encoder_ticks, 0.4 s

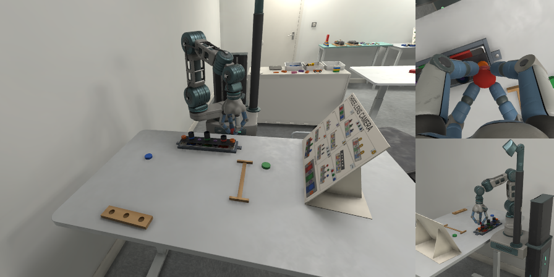R joints 57 -109 -4 124 0 61 26, 324 84 104, 0 0 -100, 90 44 0, 31, tips 0 -26 156, 25 0 156, 0 24 155, -25 0 156. Torso joints 578. Base. Camera 1165 189 568, -82 -23 -52, -23 97 -7
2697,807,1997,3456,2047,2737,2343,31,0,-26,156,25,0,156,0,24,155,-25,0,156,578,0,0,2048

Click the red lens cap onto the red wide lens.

2714,868,1936,3518,2053,2740,1907,16,0,-14,151,6,0,147,0,5,146,-6,0,147,578,0,0,2048
